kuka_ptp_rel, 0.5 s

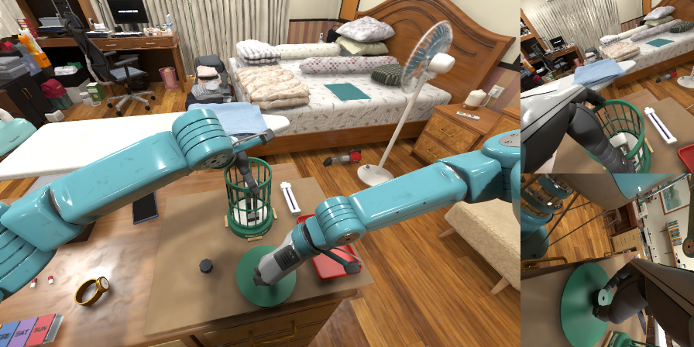R joints 92 55 -118 131 59 -25 -29, 356 -105 40, 39 12 -91, -29 96 0, 20, tips 15 23 124, 15 70 125, 7 45 63. L joints 83 5 -73 93 -140 82 -89, 528 -110 197, 1 -39 -92, -100 -4 0, 96, tips 15 19 119, 21 -111 121, 4 -110 124. Torso joints 292. Base. Head -17 42. Camera 154 -25 535, 71 -22 -67, -30 -95 0

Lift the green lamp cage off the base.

R: PTP_REL {A1 6.82, A2 1.78, A3 0.92, A4 3.78, A5 8.30, A6 -2.86, A7 -2.13}
R: GRIP(35.5)
R: SET_thumb({thumb_x -0.4, thumb_y -7.9, thumb_z 0.0})
R: SET_index({index_x 0.1, index_y 9.0, index_z 0.0})
R: SET_middle({middle_x 0.0, middle_y -1.0, middle_z 9.7})
L: PTP_REL {A1 -0.14, A2 0.01, A3 -0.14, A4 -0.21, A5 -0.11, A6 -0.27, A7 -0.05}
L: SET_thumb({thumb_x -0.6, thumb_y -17.7, thumb_z 4.7})
L: SET_index({index_x -0.6, index_y 11.0, index_z 3.2})
L: SET_middle({middle_x 0.0, middle_y 4.7, middle_z 0.3})
